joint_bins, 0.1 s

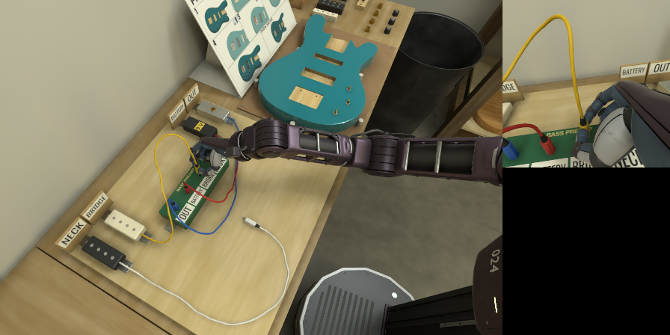R joints 38 18 -28 85 19 -57 75, 656 -81 63, 36 61 -71, 86 -51 0, 2, tips 15 28 90, 16 48 92, 5 38 53, -9 36 47, -18 35 43. Torso joints 711. Base. Camera 414 196 656, 18 -48 -86, -93 -38 1

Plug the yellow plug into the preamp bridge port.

127 128 128 127 127 129 128 0 128 128 128 128 128 128 128 128 128 128 128 128 128 128 128 128 128 128 128
